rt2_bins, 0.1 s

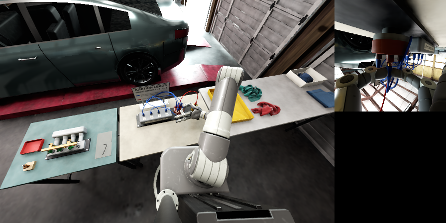R 555 7 841, 54 80 -25, -83 55 -3, 5, tips 0 -17 156, 30 126 155, 0 11 160, -30 126 156. Base. Camera 9 154 1652, 54 -2 -84, -3 -100 0

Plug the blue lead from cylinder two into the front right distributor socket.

0 128 128 128 128 128 128 255 128 128 128 128 128 128 128 128 128 128 128 128 128 128 128
